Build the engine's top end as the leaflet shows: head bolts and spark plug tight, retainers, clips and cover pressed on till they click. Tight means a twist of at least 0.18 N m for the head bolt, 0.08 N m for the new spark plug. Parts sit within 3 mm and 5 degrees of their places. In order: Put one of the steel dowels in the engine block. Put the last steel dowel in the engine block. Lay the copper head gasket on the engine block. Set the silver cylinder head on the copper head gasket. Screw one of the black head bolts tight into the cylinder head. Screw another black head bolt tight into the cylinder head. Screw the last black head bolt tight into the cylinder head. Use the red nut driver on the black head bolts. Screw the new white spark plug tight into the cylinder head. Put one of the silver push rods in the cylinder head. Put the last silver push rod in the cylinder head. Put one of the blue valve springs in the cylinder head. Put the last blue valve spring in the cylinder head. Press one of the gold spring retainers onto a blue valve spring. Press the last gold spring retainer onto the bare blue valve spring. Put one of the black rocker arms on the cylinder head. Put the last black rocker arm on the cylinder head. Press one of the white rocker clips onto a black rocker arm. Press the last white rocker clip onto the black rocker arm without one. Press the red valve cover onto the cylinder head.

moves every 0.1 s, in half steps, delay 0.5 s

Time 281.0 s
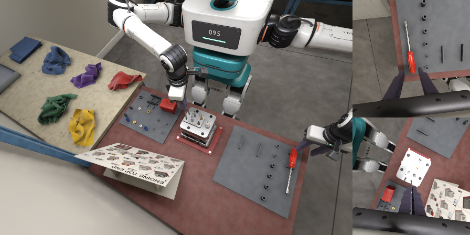C561 R489650340500600500480500402005e442577399 L613690297500600500410500544044e659613356

hold
hold
R500518500
R500540500
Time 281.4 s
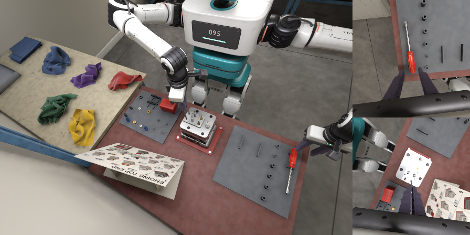C561 R489652340500600500480500402005e442578398 L613690297500600500410500544044e659613356

R498554501
R500560500499500498500
R500560500
R501556502
R500544500
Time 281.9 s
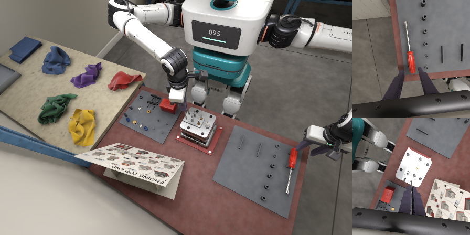C561 R489655340500600500480500402005e441580397 L613690297500600500410500544044e659613356

R500528500
R500512500
hold
hold
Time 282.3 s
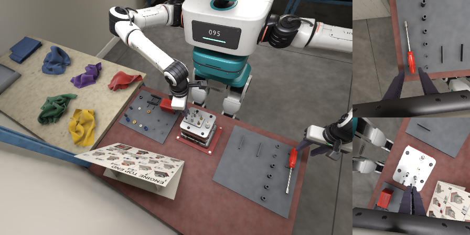C561 R489666340501600500480500402005e440584396 L613690297500600500410500544044e659613356

R500500500500500500514
R500500500500500500510
hold
hold
